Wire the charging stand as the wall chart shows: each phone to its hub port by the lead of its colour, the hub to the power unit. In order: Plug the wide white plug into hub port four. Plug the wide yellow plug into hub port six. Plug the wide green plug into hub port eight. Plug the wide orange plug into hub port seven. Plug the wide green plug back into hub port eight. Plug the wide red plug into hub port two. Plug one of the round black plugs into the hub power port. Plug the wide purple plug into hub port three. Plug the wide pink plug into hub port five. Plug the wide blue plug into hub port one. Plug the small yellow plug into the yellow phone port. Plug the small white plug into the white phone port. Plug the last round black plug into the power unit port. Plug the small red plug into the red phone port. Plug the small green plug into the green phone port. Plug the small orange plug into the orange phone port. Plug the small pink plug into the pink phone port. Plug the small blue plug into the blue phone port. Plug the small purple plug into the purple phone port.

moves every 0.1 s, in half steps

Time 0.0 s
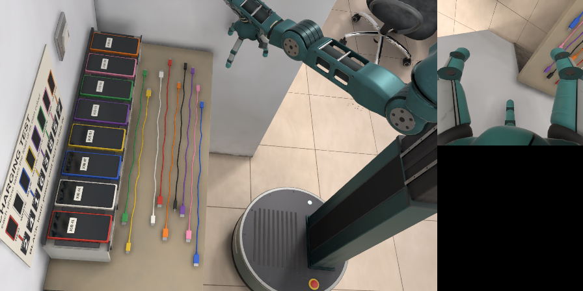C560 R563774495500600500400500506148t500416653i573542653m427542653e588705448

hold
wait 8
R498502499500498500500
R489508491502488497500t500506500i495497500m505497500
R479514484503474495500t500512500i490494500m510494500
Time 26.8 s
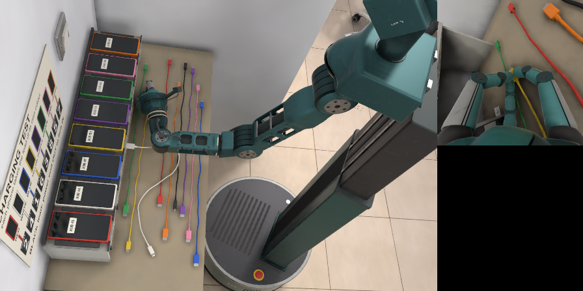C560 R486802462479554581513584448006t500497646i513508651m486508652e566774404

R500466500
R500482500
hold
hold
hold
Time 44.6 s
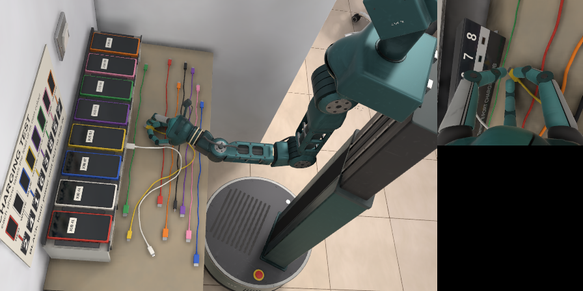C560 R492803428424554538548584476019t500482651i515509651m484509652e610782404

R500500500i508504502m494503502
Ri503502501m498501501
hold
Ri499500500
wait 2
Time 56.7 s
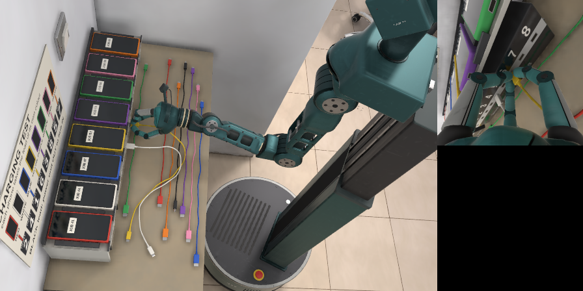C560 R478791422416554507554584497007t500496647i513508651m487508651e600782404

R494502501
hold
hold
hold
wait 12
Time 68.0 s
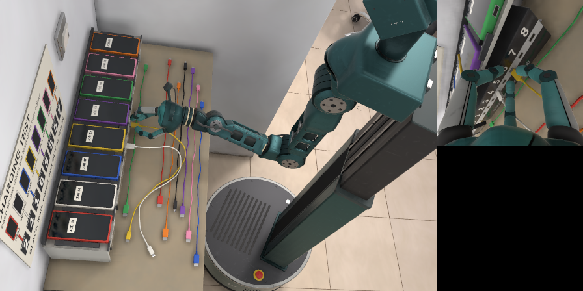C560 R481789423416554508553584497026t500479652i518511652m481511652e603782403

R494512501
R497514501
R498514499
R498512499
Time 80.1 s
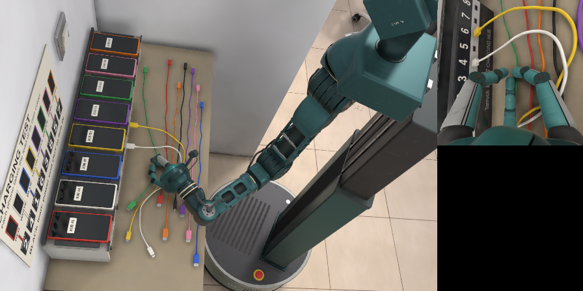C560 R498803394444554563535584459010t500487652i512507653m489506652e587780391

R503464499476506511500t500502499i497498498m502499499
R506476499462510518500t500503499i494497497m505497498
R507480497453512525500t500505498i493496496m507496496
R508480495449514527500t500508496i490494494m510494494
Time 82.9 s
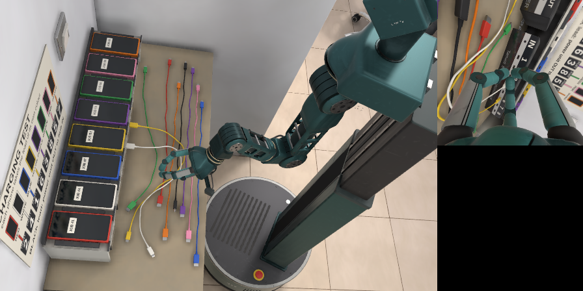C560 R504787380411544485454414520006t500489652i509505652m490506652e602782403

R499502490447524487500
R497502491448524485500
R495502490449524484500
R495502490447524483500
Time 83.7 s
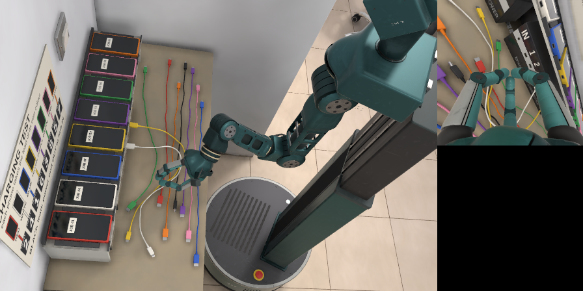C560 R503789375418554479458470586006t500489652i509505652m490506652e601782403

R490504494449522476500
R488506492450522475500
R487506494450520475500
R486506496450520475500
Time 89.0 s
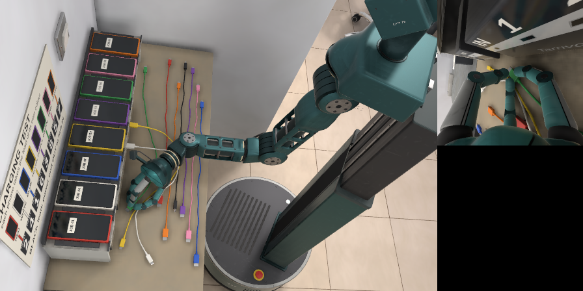C560 R483804360445552435534585540010t500491649i515508652m488507651e586781404

Rt500510495
R497514501t500505498
R497510501t500501500
R497506501
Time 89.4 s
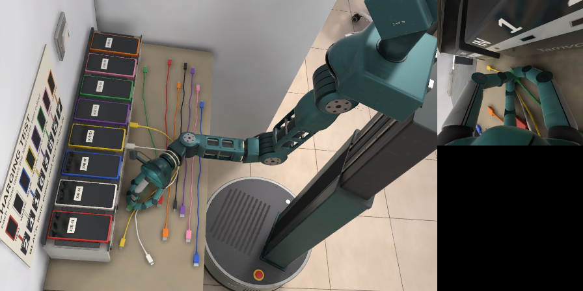C560 R483804360445553435534585540005t500497646i514508652m488507651e586781404

R497500501
R497496501i481489489
R497492501m517490490
R499488502
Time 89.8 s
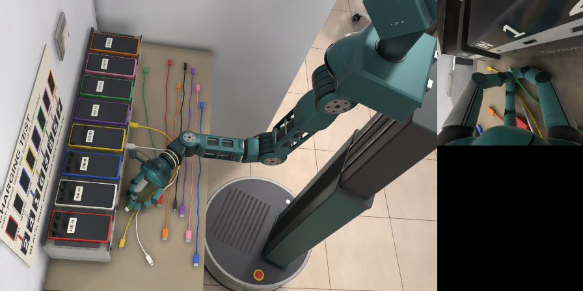C560 R483803361445554436535584541004t500497646i512507651m487507652e586781404

R500474500t500501500
R500462500
R500472500i484491491
Rt500499500i485491491m517490489
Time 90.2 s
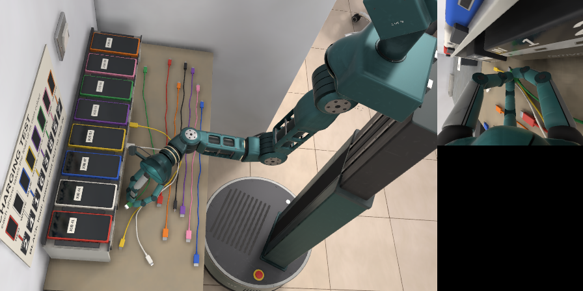C560 R483797361445554436535584541004t500498647i511507651m487507653e587781404

Ri486492492m516491490
Rt500498501i487492493m515491491
R502502504500502500500
R511504524500506500500i486492492m516491491
R518508550500512500500
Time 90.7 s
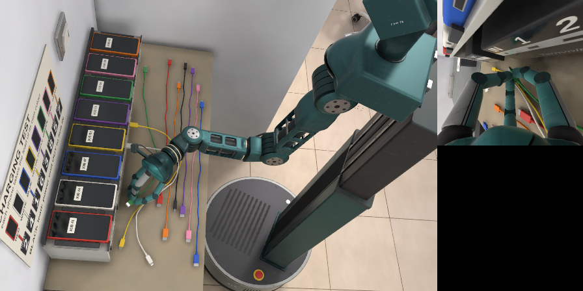C560 R484797364443554437536584540005t500496647i511506652m487508653e588781404

R520512572500516500500i487493492m515491491
R517514585500518500500t500499500i488493493m515491491
R511514569500516500500t500498501i489494494m514492492
R505514544500510500500
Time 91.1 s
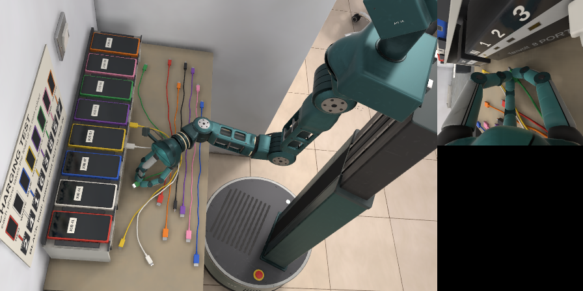C560 R487800379436553444540585535005t500495648i511506652m487508653e595782405

R501518520500506500500
R500520507t500501500i489493493
R502514501t500501500
Rt500500499
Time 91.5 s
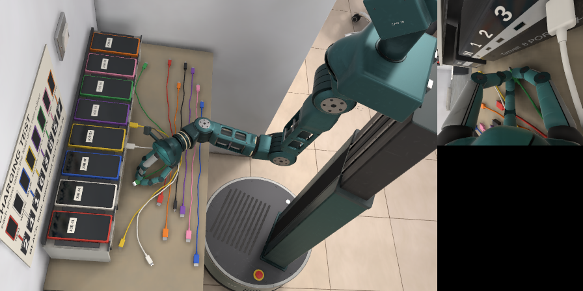C560 R487803381435553445540585534005t500495648i511506652m487508653e596782405

R500506500t500499500i489494494
Ri490494494m513492492
Ri489493493m515492491
R500500500500500500500t500501500i488493493m515491491
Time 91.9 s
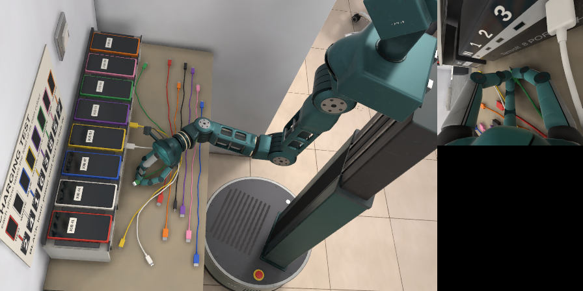C560 R487803381435553445541585534006t500494648i511506652m487508653e596782405

hold
hold
hold
Ri489493493m514492492
R500504500t500494502i495497497m508495495
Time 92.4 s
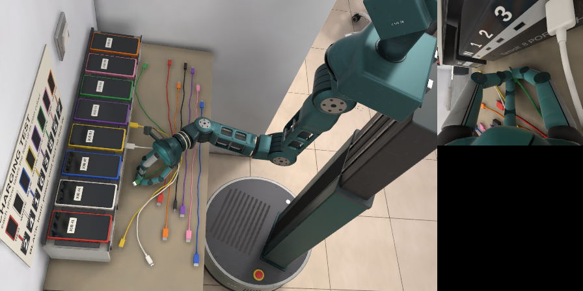C560 R487802381435553445541585534005t500495648i511506652m487508653e596782405

R500504500501500498500t500487504i504502500m499501498
R500504500t500484505i508504501m495503500
Rt500489503i508505501m493504500
Ri507504501m493504501
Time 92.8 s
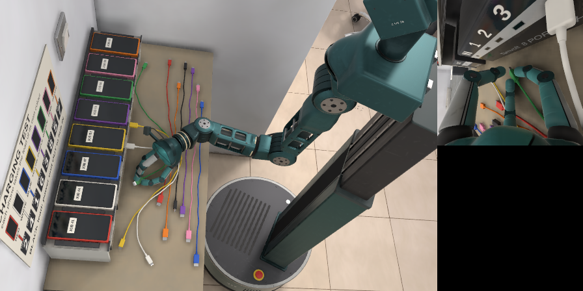C560 R487803381436554446541584534022t500480653i517510652m484509652e596782405

Rt500498500i503502500m494503501
Ri501500500m499501500
hold
Ri499500500m501499500
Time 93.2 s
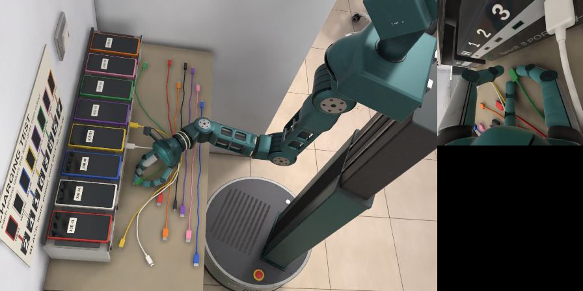C560 R487803381436554446541584534028t500478653i519511652m480511652e596782405

R500498500
hold
hold
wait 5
R499500497500506500500
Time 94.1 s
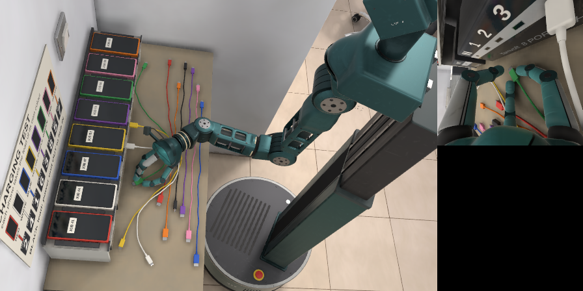C560 R487803381436554446541584534027t500478653i519511652m481511652e596782405

R499500494500512500500
R499500494500516500500
R499500494500516500500
R499504497500510500500
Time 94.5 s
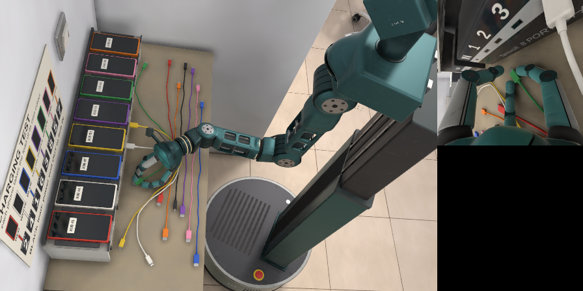C560 R487803380430554452545584530027t500478653i519511652m481511652e600782404

R500506500
R499510502
R500512500
R500512500
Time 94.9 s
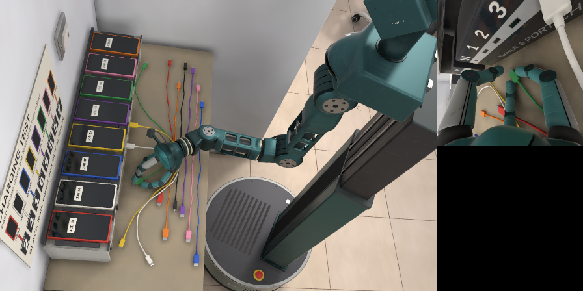C560 R487804380429553453544585529025t500478653i517510652m483510652e600782404

Ri502501501m498501501
hold
Ri503502502
Rt500503500i500500501m500500501
R498512499t500505500i498499501m502499501
R498514499t500505500i497498501m503498501
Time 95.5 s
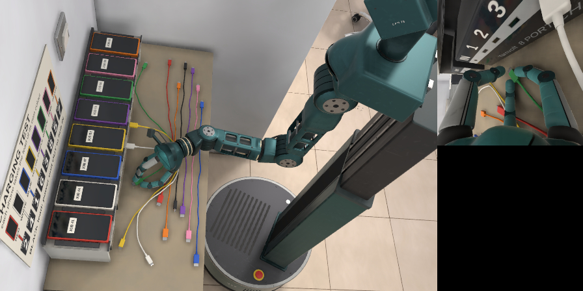C560 R487804380429553453544585529019t500482653i515509652m485509652e600782404

Rt500505500i497499501m500500501
R498514499i501500501
R498516499t500503498i496498498m504498498
Rt500507496i490495495m510494495
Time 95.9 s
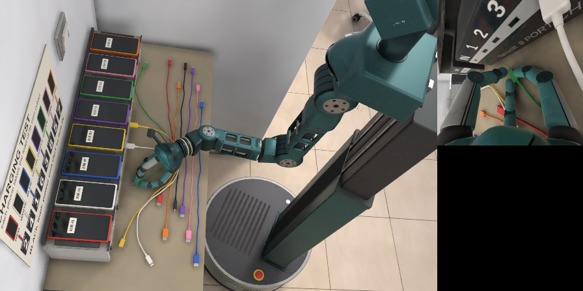C560 R487804380429553453544585529015t500486652i514508652m486508652e600782404

Rt500511494i484491491m516491491
R498516499t500510495i484491491m516491491
Rt500505497i485491491
hold
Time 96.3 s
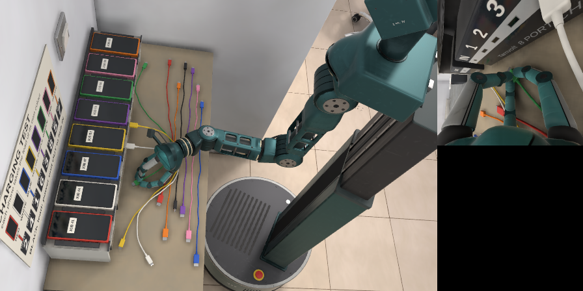C560 R487804380429553453544585529006t500497646i513508651m486508651e600782404

R498510499
R498506499i485491491
R500500500
R500494500
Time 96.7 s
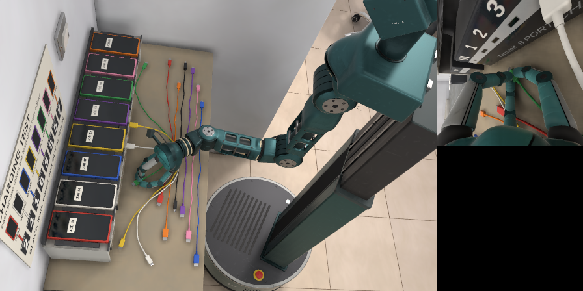C560 R487804380430554453545584529007t500496646i513508651m486508651e600782404

R500490500
R500484500
R500472500
R500464500
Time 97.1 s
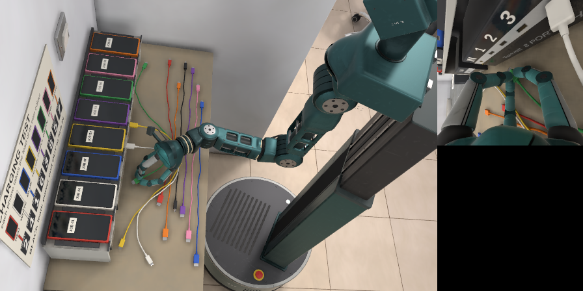C560 R487799380430554453545584529007t500496646i513508651m486508651e601782404

R500474500
hold
hold
hold
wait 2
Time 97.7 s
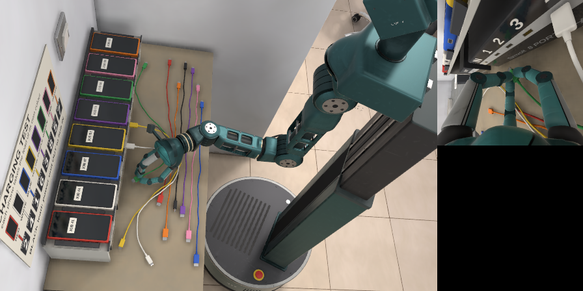C560 R487797380430554453545584529007t500496646i513508651m486508651e601782404

R502480516499504502500
R504460538498510506500
R507446564498516506500
R508442584497522505500
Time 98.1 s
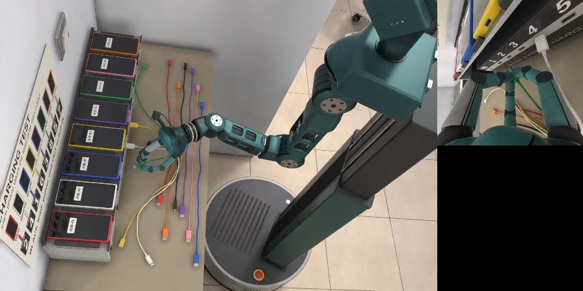C560 R487788390424551459545586525007t500496646i513508651m486508651e602782403

R507454600498528503500
R505472610500534500500
R505488615499536497500
R505500618499538497500
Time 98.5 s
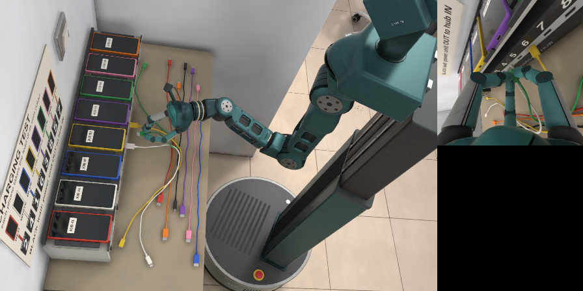C560 R488783415417551478549586512007t500496646i513508651m486508651e604782403

R506512616499538497500
R506520613499538494500
R504524598499534494500
R499528575499526494500
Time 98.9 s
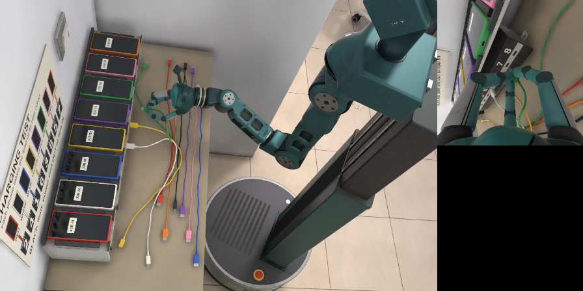C560 R489787437415553498553585498007t500496646i513508651m486508651e603782403

R485530542499514497500
R473526516501506498500
R478516500
hold
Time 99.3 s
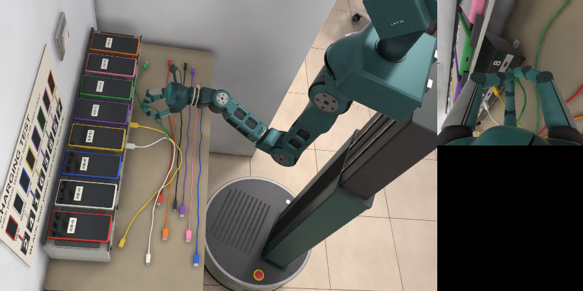C560 R485792441416554502554584496007t500496646i513508651m486508651e600782405

hold
hold
hold
hold
hold
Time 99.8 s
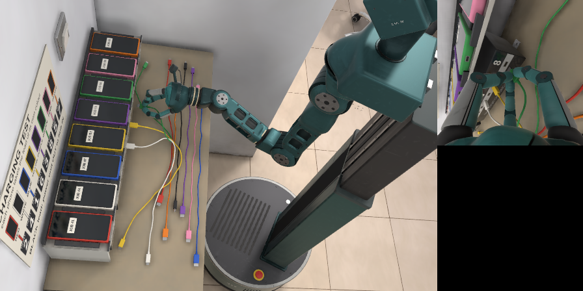C560 R485792441416554502554584496007t500496646i513508651m486508651e600782405

R493498500
R487498501
R484500502
R487500501
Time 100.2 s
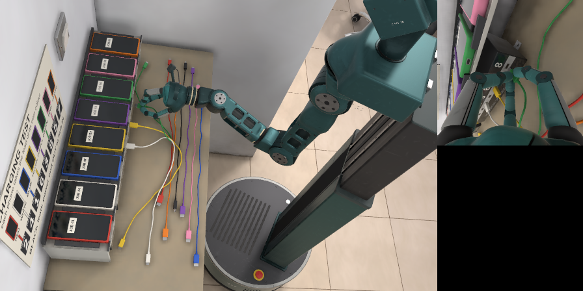C560 R483791441416554502554584496007t500496646i513508651m486508651e598782406

R490498501
R493500500
R496500500
R496500500
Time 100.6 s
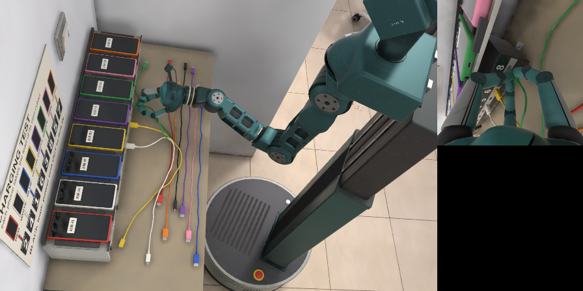C560 R482791441416554502554584496007t500496646i513508651m486508651e597782407

R493500500
hold
R494500501
hold
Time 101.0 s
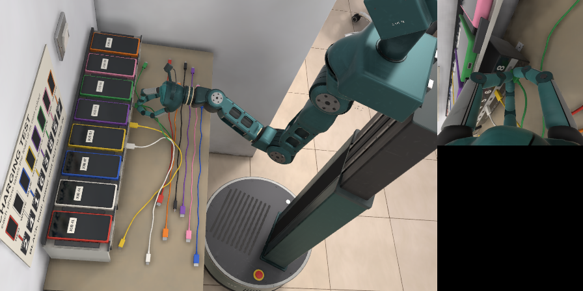C560 R481791441416554502554584496007t500496646i513508651m486508651e596782407

hold
hold
hold
hold
